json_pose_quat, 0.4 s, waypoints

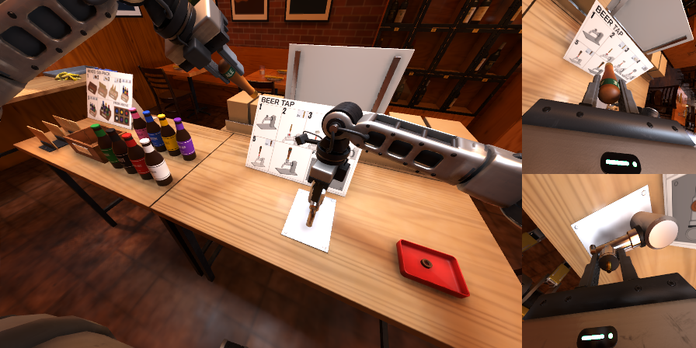R 473 -53 136, 0 0 -100, 94 -35 0, 33. L 532 193 405, 65 -36 -67, 0 -88 48, 30. Base. Camera 121 21 495, 72 19 -67, 25 -97 0
{"right": {"position": [0.473, -0.053, 0.136], "rotation": [0.000, 0.821, 0.570, -0.001], "gripper": 0.033}, "left": {"position": [0.532, 0.193, 0.405], "rotation": [0.229, 0.908, 0.087, 0.339], "gripper": 0.030}, "base": [0.000, 0.000, 0.000]}

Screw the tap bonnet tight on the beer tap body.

{"right": {"rotation": [0.000, 0.988, 0.153, 0.003], "gripper": 0.000}, "left": {"position": [0.532, 0.194, 0.405], "gripper": 0.000}}
